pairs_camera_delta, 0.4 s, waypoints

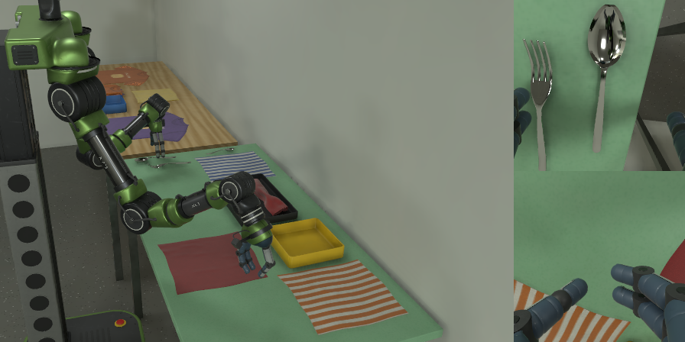R -4 266 1477, -3 91 42, -77 -29 57, 22, tips 0 -20 145, 12 19 147, -12 19 147. L -445 -100 2425, -3 90 43, -41 -40 82, 126, tips 0 73 146, 12 -71 147, -12 -71 147. Base. Camera 1014, 3 -90 -43

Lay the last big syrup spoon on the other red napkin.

R: position x=+0 y=+0 z=+0 grip=-1 thumb thumb_x=+0 thumb_y=+0 thumb_z=+0 index index_x=+0 index_y=+0 index_z=+0 middle middle_x=+0 middle_y=+0 middle_z=+0 | L: position x=+0 y=+4 z=+2 grip=-36 thumb thumb_x=+0 thumb_y=-19 thumb_z=+0 index index_x=+0 index_y=+20 index_z=+0 middle middle_x=+0 middle_y=+20 middle_z=+0
